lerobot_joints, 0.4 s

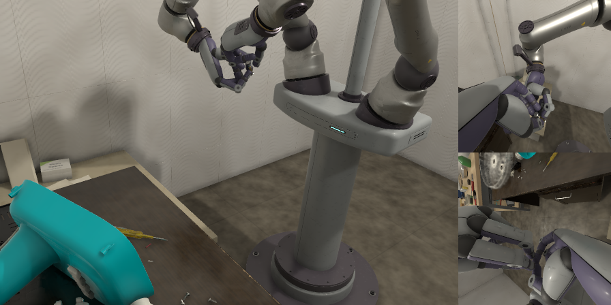R joints -14 45 74 39 76 34, 461 38 1000, -68 73 -4, 40 33 -85, 0, tips 17 42 113, 24 56 114, 5 32 79, -11 28 71. L joints -16 40 63 26 79 -34, 489 39 1033, -54 -23 -81, -51 85 9, 16, tips 17 -36 137, 24 -69 138, 6 -69 138, -11 -29 79. Camera 1171 747 1340, -58 -65 -49, -76 65 5
{"right_j1.pos": -13.7, "right_j2.pos": 45.3, "right_j3.pos": 73.5, "right_j4.pos": 38.6, "right_j5.pos": 76.3, "right_j6.pos": 33.7, "right_grip.pos": 0, "right_thumb_x.pos": 16.8, "right_thumb_y.pos": 42.0, "right_thumb_z.pos": 112.6, "right_index_x.pos": 23.5, "right_index_y.pos": 56.4, "right_index_z.pos": 113.7, "right_middle_x.pos": 5.5, "right_middle_y.pos": 32.3, "right_middle_z.pos": 78.8, "right_ring_x.pos": -11.0, "right_ring_y.pos": 28.2, "right_ring_z.pos": 70.9, "left_j1.pos": -15.6, "left_j2.pos": 39.7, "left_j3.pos": 62.5, "left_j4.pos": 26.3, "left_j5.pos": 79.3, "left_j6.pos": -33.7, "left_grip.pos": 15, "left_thumb_x.pos": 16.7, "left_thumb_y.pos": -35.7, "left_thumb_z.pos": 136.9, "left_index_x.pos": 24.0, "left_index_y.pos": -68.6, "left_index_z.pos": 137.6, "left_middle_x.pos": 5.5, "left_middle_y.pos": -68.5, "left_middle_z.pos": 137.8, "left_ring_x.pos": -10.9, "left_ring_y.pos": -28.7, "left_ring_z.pos": 79.2}

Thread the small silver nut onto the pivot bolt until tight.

{"right_j1.pos": -13.7, "right_j2.pos": 45.3, "right_j3.pos": 73.5, "right_j4.pos": 38.6, "right_j5.pos": 76.3, "right_j6.pos": 33.7, "right_grip.pos": 0, "right_thumb_x.pos": 17.7, "right_thumb_y.pos": 46.9, "right_thumb_z.pos": 108.8, "right_index_x.pos": 23.6, "right_index_y.pos": 52.9, "right_index_z.pos": 111.8, "right_middle_x.pos": 5.5, "right_middle_y.pos": 32.3, "right_middle_z.pos": 79.0, "right_ring_x.pos": -11.0, "right_ring_y.pos": 28.2, "right_ring_z.pos": 70.7, "left_j1.pos": -26.9, "left_j2.pos": 33.7, "left_j3.pos": 75.3, "left_j4.pos": -4.8, "left_j5.pos": 67.8, "left_j6.pos": 26.0, "left_grip.pos": 16, "left_thumb_x.pos": 16.8, "left_thumb_y.pos": -34.8, "left_thumb_z.pos": 136.9, "left_index_x.pos": 23.8, "left_index_y.pos": -68.2, "left_index_z.pos": 137.6, "left_middle_x.pos": 5.5, "left_middle_y.pos": -68.6, "left_middle_z.pos": 137.8, "left_ring_x.pos": -10.9, "left_ring_y.pos": -30.6, "left_ring_z.pos": 87.6}
